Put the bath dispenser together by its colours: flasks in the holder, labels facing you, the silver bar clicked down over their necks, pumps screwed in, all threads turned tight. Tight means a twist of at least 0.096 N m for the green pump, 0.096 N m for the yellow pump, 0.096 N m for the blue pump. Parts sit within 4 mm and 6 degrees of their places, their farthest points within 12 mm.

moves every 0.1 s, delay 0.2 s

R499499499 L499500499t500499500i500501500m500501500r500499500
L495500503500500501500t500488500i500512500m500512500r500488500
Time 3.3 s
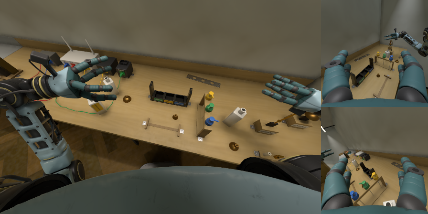C558 R602573319434507575571537560112t519434631i519566631m481566631r481434631e599601221 L460557312594507533533500406112t519566631i519434631m481434631r481566631e417613247

L487500509499500502500i500512500m500512500r500488500
L476503519498499505500t500489500i500511500m500511500r500489500
L463508528496499508500t500495500i500508501m500508501r500492501
L454516532494498512500t500476500i500536499m500536499r500464499
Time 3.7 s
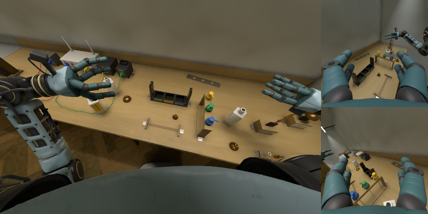C558 R602573319434507575571538560112t519434631i519566631m481566631r481434631e599601221 L457557314594509533533500406095t519555631i519444631m481444631r481556631e416613248

L448524531491498517500t500492501i500511501m500511501r500489501
L446532525490497521500t500474496i500538492m500538492r500462492
L446538519488496525500t500511499i500485498m500485498r500515498e456468496
L448543513487495527500i500482499m500482499r500518499e456467489
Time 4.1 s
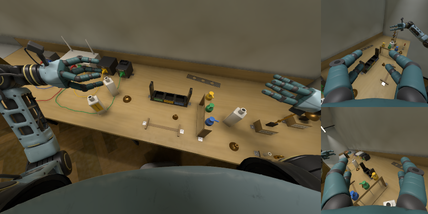C558 R602573319434507575571538560112t519434631i519566631m481566631r481434631e599601221 L445562323592521533534499406057t519539632i519465633m481465633r481535633e407606254

L450547511487494529500e455463483
L452550510487494529500e463466486
L454551510488493529500
L457551511489493528500
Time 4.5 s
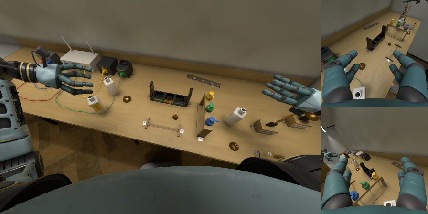C558 R602573319434507575571537560112t519434631i519566631m481566631r481434631e599601221 L428576329580551532539496408077t519548631i519455632m481455632r481545632e393596252

L460549511490493526500
L467543510492494522500
L477535507494496517500
L487524504496497511500
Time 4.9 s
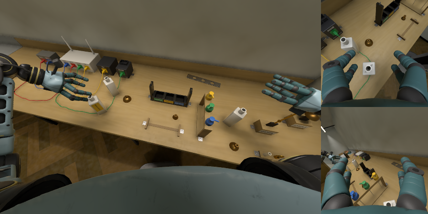C558 R602573319434507575571537560112t519434631i519566631m481566631r481434631e600601221 L411596334555579528548498412083t519550631i519451631m481451631r481549631e385587250

L494513502
hold
hold
hold
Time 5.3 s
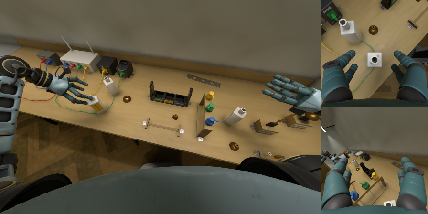C558 R602573319434507575571537560112t519434631i519566631m481566631r481434631e600601221 L406604335544586525550499414083t519550631i519451631m481451631r481549631e384585250

hold
hold
L501498498
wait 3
L500501499t500499500i500501500m500501500r500499500
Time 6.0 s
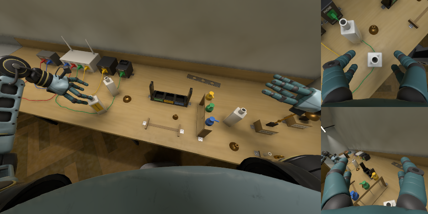C558 R602573319434507575571537560112t519434631i519566631m481566631r481434631e599601221 L406604335544586525551500414083t519550631i519451631m481451631r481549631e384585250

L500507499t500495500i500504500m500504500r500496500
L501514500500500501500
L501522500t500495500i500505500m500505500r500495500e505509496
L501527499t500495500i500505500m500505500r500495500
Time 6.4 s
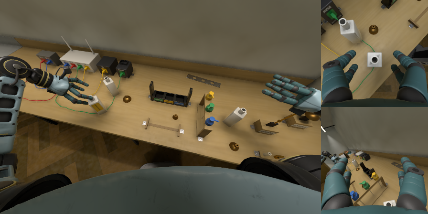C558 R602573319434507575571537560112t519434631i519566631m481566631r481434631e599601221 L406605335544586525551500414079t519547631i519452631m481452631r481548631e384585250

L501530499t500495500i500505500m500505500r500495500
L501529499t500495500i500505500m500505500r500495500
L501526499t500495500i500505500m500505500r500495500
L500521499t500495500i500505500m500505500r500495500
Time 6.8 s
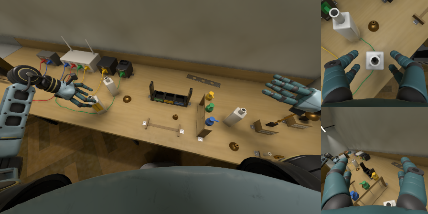C558 R602573319434507575571537560112t519434631i519566631m481566631r481434631e599601221 L406613335543587525551500414069t519542631i519457631m481457631r481543631e385588248

L500515499t500495500i500505500m500505500r500495500
L500510499t500495500i500505500m500505500r500495500
Lt500495500i500505500m500505500r500495500
Lt500495500i500505500m500505500r500495500
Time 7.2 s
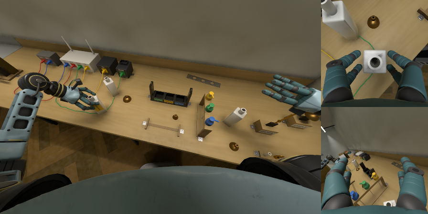C558 R602573319434507575571537560112t519434631i519566631m481566631r481434631e599601221 L406621335543587525551500414057t519536631i519462631m481462631r481538631e386590247

Lt500495500i500505500m500505500r500495500
Lt500495500i500505500m500505500r500495500
Lt500501500i500500499m500501500r500495500
L500498499t500493498i500511498m500511498r500489498
L500492499t500485496i500523494m500523494r500479494
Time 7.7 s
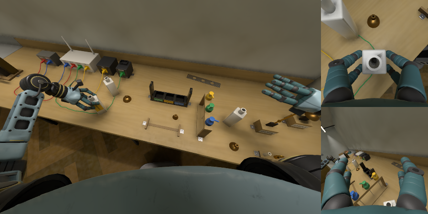C558 R602573319434507575571537560112t519434631i519566631m481566631r481434631e599601221 L406622335543587525551500414047t519530631i519467631m481468631r481532631e386590247

L500483499t500479494i500532490m500532489r500470490
L502468500500502500500r500471490e497493508
L507456500500504500500e497490514
L520448503500508500500e500489524
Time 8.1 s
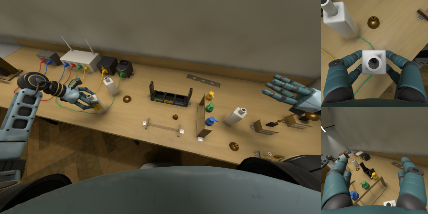C558 R602573319434507575571537560112t519434631i519566631m481566631r481434631e600601221 L406619335543587525551500414044t519529631i519469631m481469631r481530631e386590247

L535446507500511500500e501484531
L549451510500514500500e505483538
R501500499 L558457511500515500500e507481540
L563464512500516499500e512482542
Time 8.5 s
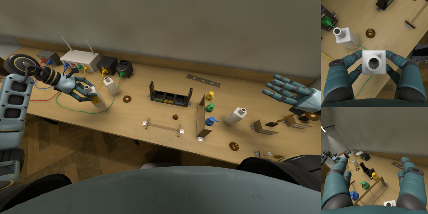C558 R602573319434507575571537560112t519434631i519566631m481566631r481434631e600601221 L412605337544587522544500410044t519529631i519469631m481470631r481530631e386586254

L567469512500516499500e515481543
L568474513500516499500e523485544
L570477513501516499500e527484544
L571480514501515499500e532484543
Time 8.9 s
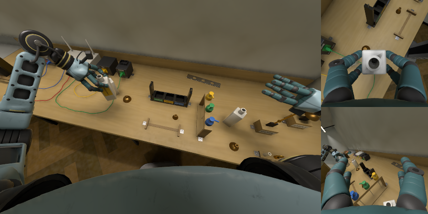C558 R602573319434507575571537559112t519434631i519566631m481566631r481434631e599601221 L435591341548587512526500403044t519529631i519469631m481470631r481530631e389580267

L572483514501515499500
L572485513500515499500
L573487513500515499500
L573488513501514499500
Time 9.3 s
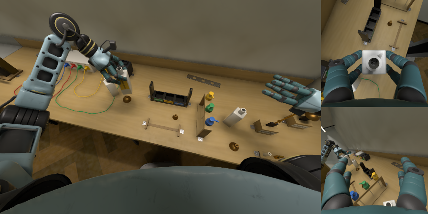C558 R602573319434507575571538559112t519434631i519566631m481566631r481434631e599601220 L458585346549587504508500400044t519529631i519469631m481470631r481530631e399574282

L573490514501513500500
L573492514501512500500
L573493514501511499500
L572495513501510499500
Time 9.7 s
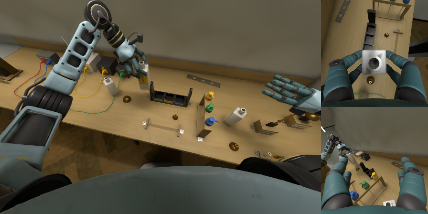C558 R602573319434507575571538559112t519434631i519566631m481566631r481434631e599601220 L479581350549587496494499400044t519529631i519469631m481470631r481530631e415569294

L567496512501509499500
L555498509501507499500
L541499506
L524500503501502499500
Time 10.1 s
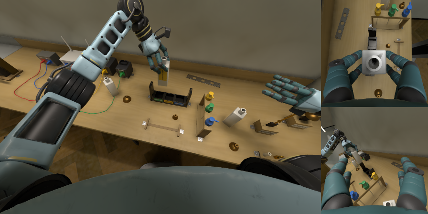C558 R602573319434507575571538559112t519434631i519566631m481566631r481434631e599601220 L505579355548587489480499402044t519529631i519469631m481470631r481530631e436560301

hold
hold
hold
hold
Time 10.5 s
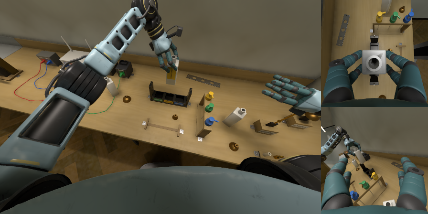C558 R601573319434507575571538560112t519434631i519566631m481566631r481434631e599601220 L513579357548587488477500403044t519529631i519469631m481470631r481530631e446554301

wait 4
L498499498
hold
hold
hold
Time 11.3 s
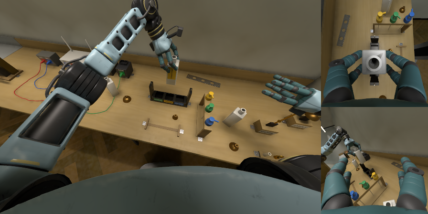C558 R602573319434507575571538560112t519434631i519566631m481566631r481434631e599601220 L513579357549587489477500403044t519529631i519469631m481470631r481530631e447555301

L498509498500501501500
L498520498501502501500
L498537498
L498549498
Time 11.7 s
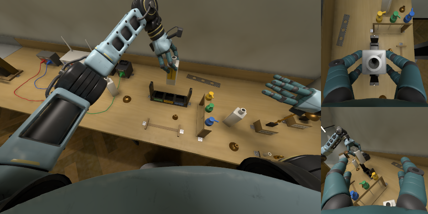C558 R602573319434507575571538560112t519434631i519566631m481566631r481434631e599601220 L513581356548587488477500403044t519529631i519469631m481470631r481530631e446555301

L498557499e499532495
L498559499
L499551498
L499541498
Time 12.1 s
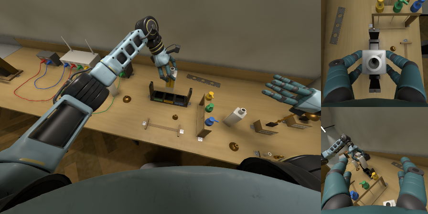C558 R602573319434507575571538560112t519434631i519566631m481566631r481434631e599601220 L513594356548587488476500403044t519529631i519469631m481470631r481530631e445563300

L499529498
L499522498
L499519498
L499520499
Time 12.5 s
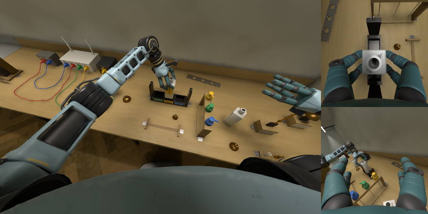C558 R602573319434507575571538560112t519434631i519566631m481566631r481434631e599601220 L513611356548587488476500403044t519529631i519469631m481470631r481530631e445570299

L499521499
L499520499
L498514499
hold
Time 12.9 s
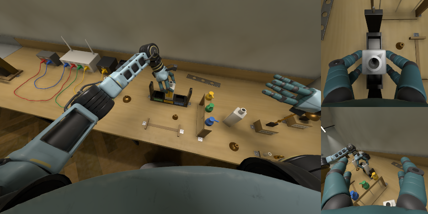C558 R602573319434507575571538560112t519434631i519566631m481566631r481434631e599601220 L513618356548587488476500403044t519529631i519469631m481470631r481530631e446572298

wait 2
L499501498t500486496i500524493m500523493r500478493
Lt500495499i500508499m500508499r500492499
L499500499t500501500i500499500m500499500r500501500
L499497499t500503500i500497500m500497500r500503500
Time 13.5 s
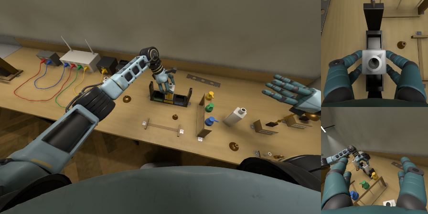C558 R602573319434507575571538560112t519434631i519566631m481566631r481434631e599601220 L513620357548587489476501403044t519529630i519469631m481469631r481530631e446573297

L499489499t500505500i500495500m500495500r500505500
L499478499t500518500i500483500m500483500r500517500
L499461498t500519501i500483500m500483500r500519500
L495451498500499500500t500514501i500488500r500514500
L478455501500494501500t500505500m500494500
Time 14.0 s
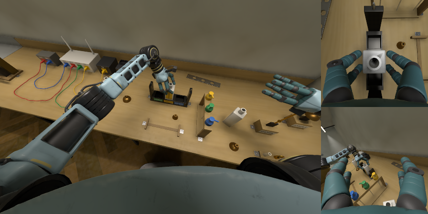C558 R602573319434507575571538560112t519434631i519566631m481566631r481434631e599601220 L513618357548587489476500403058t519537631i519462631m481462631r481536631e446572298

L456468504500488502500m500498500
L439482507500484503500e453507496
L431489508500482503500e451509492
L429493508499482502500e454509489
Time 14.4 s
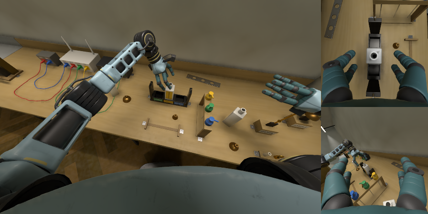C558 R602573319434507575571538560112t519434631i519566631m481566631r481434631e599601220 L509605357547588491479501402083t519550631i519450631m481450631r481550631e439569299

L430496508499481502500
L430497508500481501500
L430498508500481501500
L429499508500481501500
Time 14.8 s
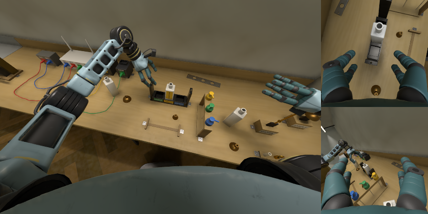C558 R602573319434507574571538560112t519434631i519566631m481566631r481434631e599601220 L488601360546589500500500400083t519550631i519450631m481450631r481550631e423572296

L429499508500481500500
L430500508501481500500
L430500509501481499500
L430502508501481499500
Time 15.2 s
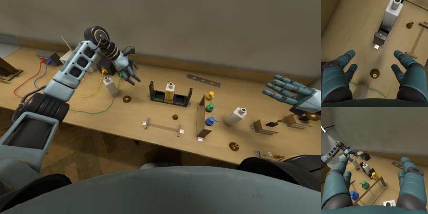C558 R602573319434507574571538560112t519434631i519566631m481566631r481434631e599601220 L461600364544589511524500403083t519550631i519450631m481450631r481550631e409573290

L430503508501481498500
L433505508501482498500e481500484
L437507507501484498500e486501487
L450509506501487498500
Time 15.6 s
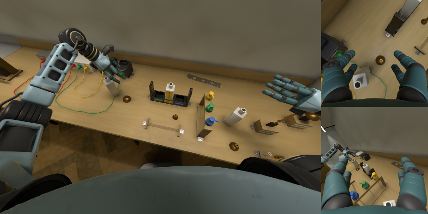C558 R602573319434507574571538560112t519434631i519566631m481566631r481434631e599601220 L438601367542588522545501411083t519550631i519450631m481450631r481550631e399572283

L464509504501489498500
L480507501
L491503500
hold
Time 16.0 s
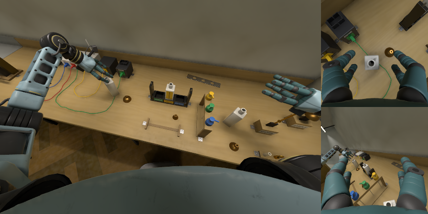C558 R602573319434507575571537560112t519434631i519566631m481566631r481434631e599601220 L420604370540587529559500419083t519550631i519450631m481450631r481550631e395573279

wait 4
L501499499
hold
hold
hold
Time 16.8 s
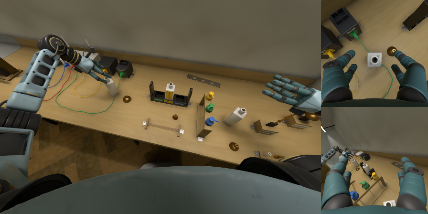C558 R602573319434507575571537560112t519434631i519566631m481566631r481434631e599601220 L418605370539587531561500421083t519550631i519450631m481450631r481550631e394573279

L500507499t500495500i500504500m500504500r500496500
L500514499
L500523499t500495500i500504500m500504500r500496500
L500527499t500495500i500504500m500504500r500496500
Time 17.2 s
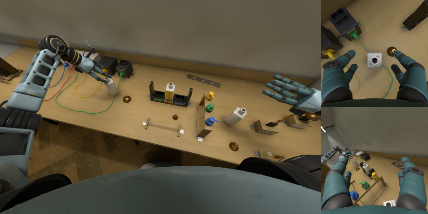C558 R602573319434507575571537560112t519434631i519566631m481566631r481434631e599601220 L418606370539587531561500421080t519548631i519451631m481451631r481548631e394573279

L500529499t500495500i500504500m500504500r500496500
L500529499t500495500i500504500m500504500r500496500
L500525499t500495500i500505500m500504500r500496500
L500521499t500495500i500505500m500504500r500495500
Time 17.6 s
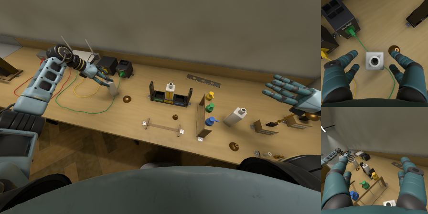C558 R602573319434507575571537560112t519434631i519566631m481566631r481434631e599601220 L418615370540587530561500421069t519541631i519456631m481456631r481544631e395576278

L500515499t500495500i500505500m500504500
L500510499t500495500i500505500m500504500r500495500
Lt500495500i500505500m500505500r500495500
Lt500495500i500505500m500505500r500495500
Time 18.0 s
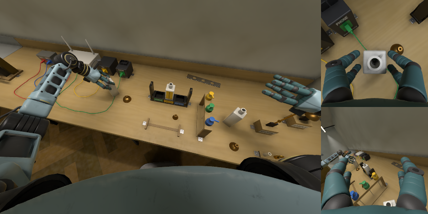C558 R602573319434507575571537560112t519434631i519566631m481566631r481434631e599601220 L419621371540587530561500421059t519536631i519461631m481459631r481540631e396579277

Lt500495500i500505500m500505500r500495500
Lt500495500i500505500m500505500r500495500
Lt500499500i500505500m500505500r500495500
Li500500499m500505500r500495500
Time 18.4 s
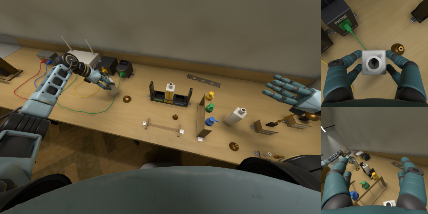C558 R602573319434507575571538560112t519434631i519566631m481566631r481434631e599601220 L419623371539587531561500421048t519530631i519466631m481465631r481534631e396579277

L500493499m500501500r500495500
L500487499t500495499i500507499m500506499r500494499
L500481499t500487497i500520497m500518496r500483496
L499478498t500480494i500530492m500530491r500472491
L499473498t500480493i500532490m500531489r500470489
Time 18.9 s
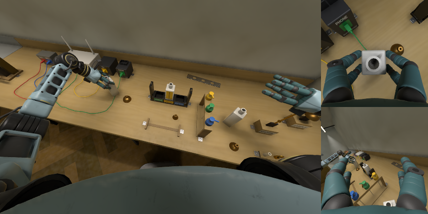C558 R602573319434507575571538560112t519434631i519566631m481566631r481434631e599601220 L419621371539587531561500421047t519530631i519466631m481467632r481530632e396579277

L500468499t500480494i500531490m500530490
L500460499r500471490
L500451499
L500444499
